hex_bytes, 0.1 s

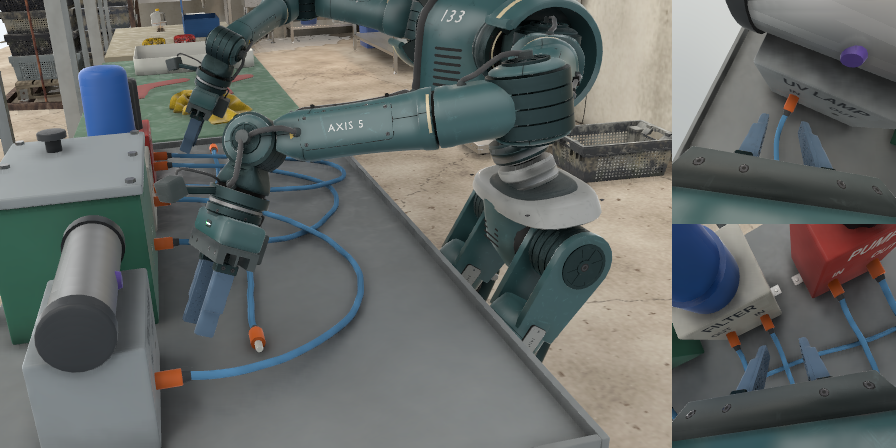R -309 386 1393, -44 90 0, 0 1 100, 42. L -169 402 710, -34 88 -34, -44 17 88, 42. Base. Camera 518, -1 38 92, 100 4 0

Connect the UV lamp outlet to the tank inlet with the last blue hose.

8158D88217928008CF9E07D28187B18487E973E9DF800800800
